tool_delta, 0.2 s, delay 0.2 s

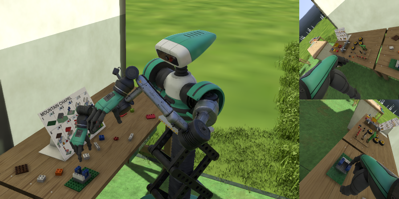R -303 898 1221, 15 98 9, -37 14 -92, 49, tips 15 4 124, 15 92 126, 6 43 74, -10 40 66, -22 39 60. L -151 559 944, 0 100 0, 86 0 50, 96, tips 15 12 123, 21 -106 124, 4 -106 125, -13 -107 122, -28 -104 102. Base. Camera 1798, 1 43 90, 100 -3 0

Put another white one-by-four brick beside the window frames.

R465388501497489450498t498501500i500498498m500500500r500501500l500500499 L501500500500500500500 B500500500
